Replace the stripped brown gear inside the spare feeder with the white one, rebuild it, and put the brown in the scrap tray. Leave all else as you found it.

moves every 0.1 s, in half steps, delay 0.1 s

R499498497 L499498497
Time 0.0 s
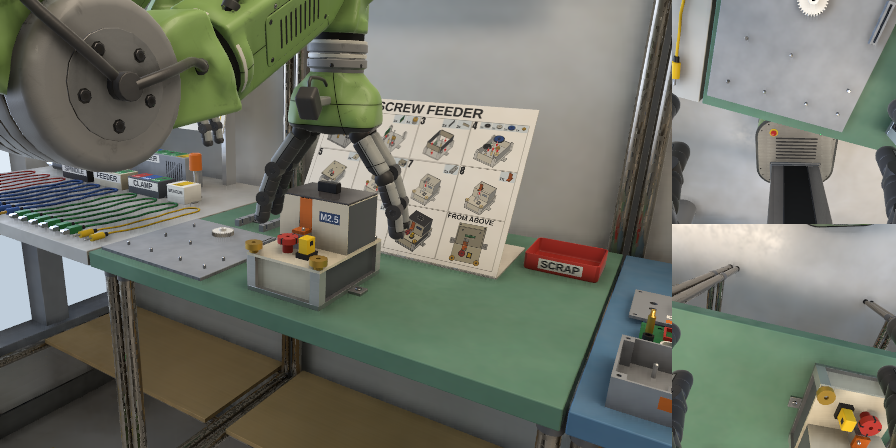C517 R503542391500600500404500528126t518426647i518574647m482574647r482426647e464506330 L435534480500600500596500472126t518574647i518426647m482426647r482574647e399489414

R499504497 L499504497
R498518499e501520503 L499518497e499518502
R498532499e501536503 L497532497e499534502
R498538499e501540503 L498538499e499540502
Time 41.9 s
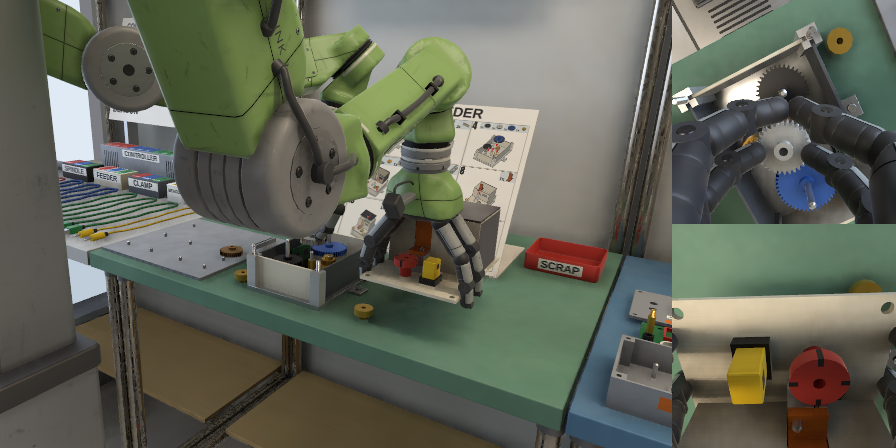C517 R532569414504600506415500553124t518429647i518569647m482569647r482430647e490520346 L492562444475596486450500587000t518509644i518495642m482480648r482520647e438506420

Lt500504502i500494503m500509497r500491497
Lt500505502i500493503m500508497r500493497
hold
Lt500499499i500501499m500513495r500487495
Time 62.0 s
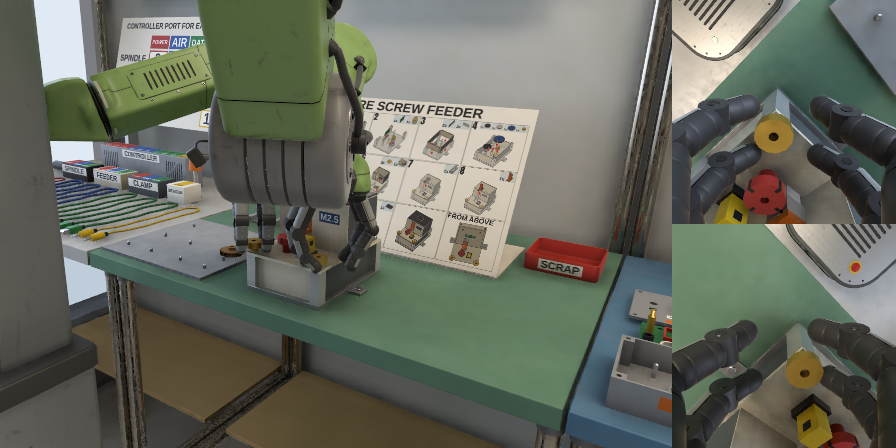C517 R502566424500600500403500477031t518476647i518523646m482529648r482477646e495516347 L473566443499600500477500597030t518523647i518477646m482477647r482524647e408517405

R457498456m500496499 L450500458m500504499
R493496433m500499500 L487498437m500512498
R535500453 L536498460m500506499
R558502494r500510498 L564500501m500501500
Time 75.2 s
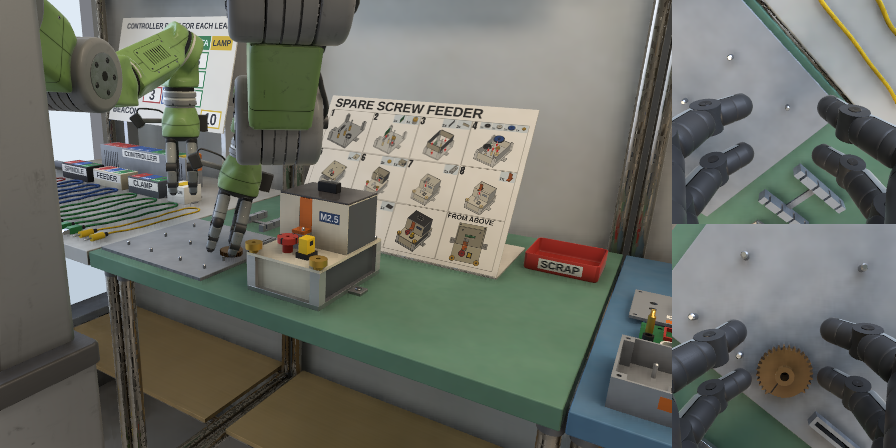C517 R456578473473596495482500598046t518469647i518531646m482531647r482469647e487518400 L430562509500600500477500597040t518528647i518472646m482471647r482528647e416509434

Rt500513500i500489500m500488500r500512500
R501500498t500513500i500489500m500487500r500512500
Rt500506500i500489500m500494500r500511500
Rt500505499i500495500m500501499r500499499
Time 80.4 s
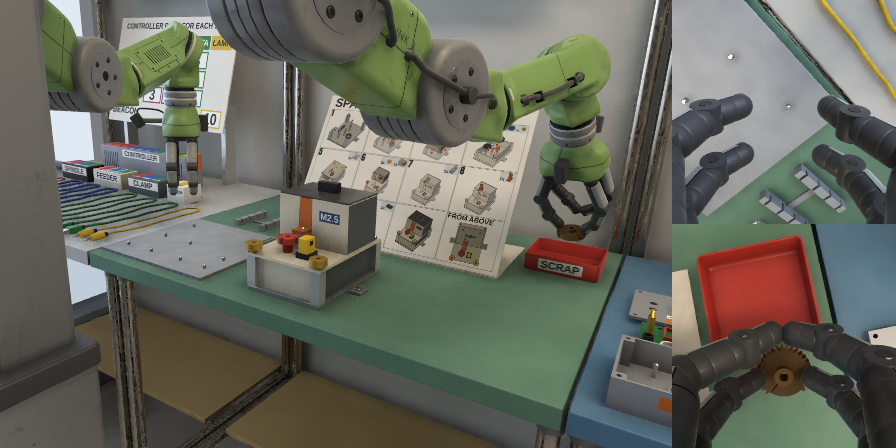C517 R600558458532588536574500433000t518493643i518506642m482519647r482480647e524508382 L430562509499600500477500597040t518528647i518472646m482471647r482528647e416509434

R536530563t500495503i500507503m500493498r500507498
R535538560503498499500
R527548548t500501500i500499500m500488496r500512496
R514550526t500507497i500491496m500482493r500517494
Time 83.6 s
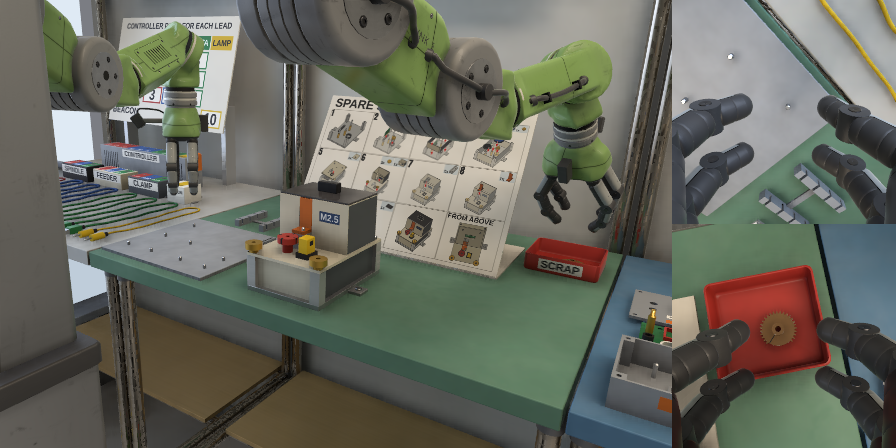C517 R602558462533587537575500433042t518471647i518529646m482529647r482471646e527508385 L430562509499600500477500597040t518528647i518472646m482471647r482528647e416509434

R463474439
R476484461
R490494481
hold
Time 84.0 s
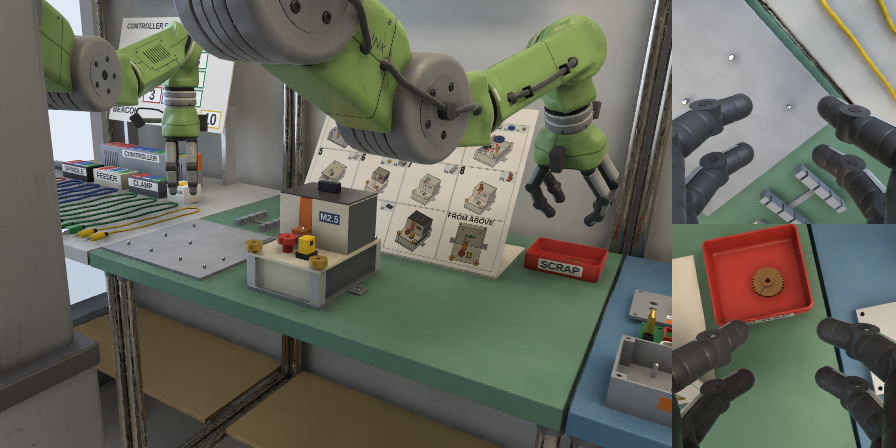C517 R594552450533587536574500433042t518471647i518529646m482529647r482471646e518511375 L430562509500600500477500597040t518528647i518472646m482471647r482528647e416509434

hold
hold
hold
hold
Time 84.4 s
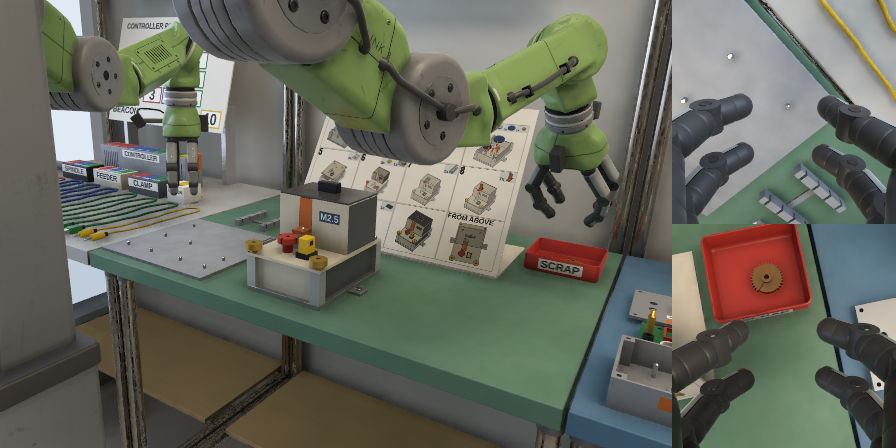C517 R594552449533587536574500433042t518471647i518529646m482529647r482471646e518511375 L430562509499600500477500597040t518528647i518472646m482471647r482528647e416509434

hold
hold
hold
hold
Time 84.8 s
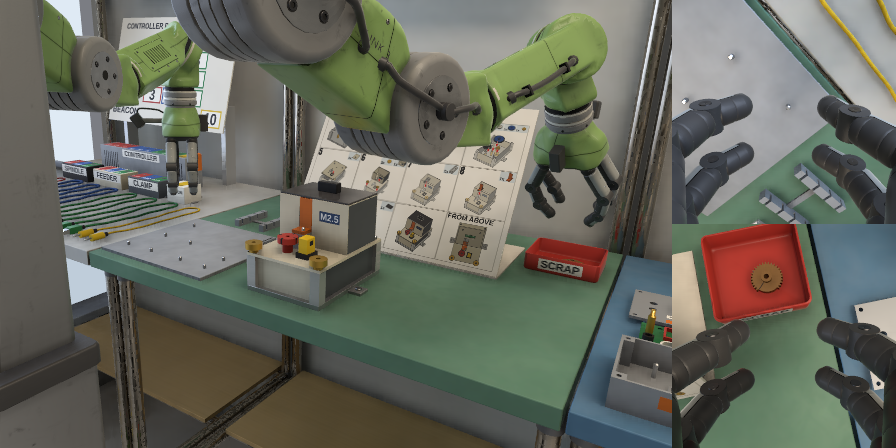C517 R594552449533587536574500433042t518471647i518529646m482529647r482471646e518511375 L430562509499600500477500597040t518528647i518472646m482471647r482528647e416509434

hold
hold
hold
hold
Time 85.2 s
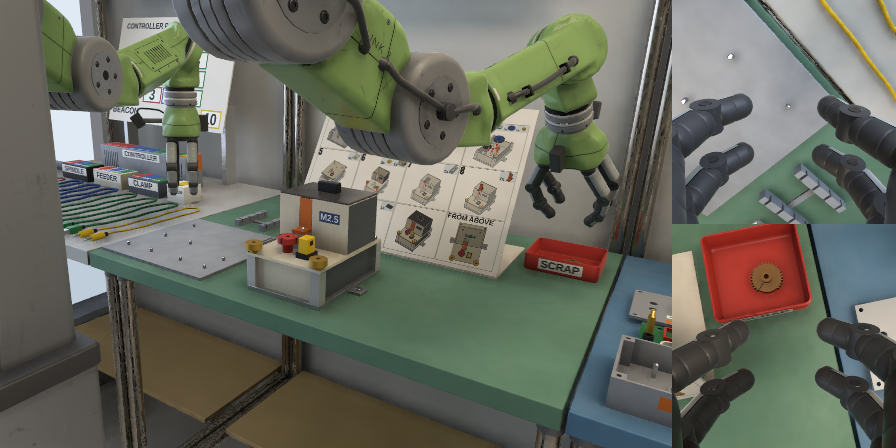C517 R594552449533587536574500433042t518471647i518529646m482529647r482471646e518511375 L430562509499600500477500597040t518528647i518472646m482471647r482528647e416509434

hold
hold
hold
hold
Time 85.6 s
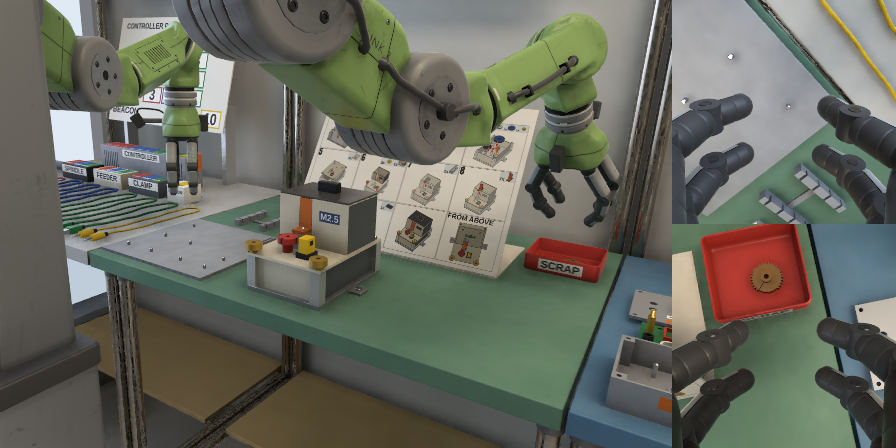C517 R594552449533587536574500433042t518471647i518529646m482529647r482471646e518511375 L430562509499600500477500597040t518528647i518472646m482471647r482528647e416509434

done
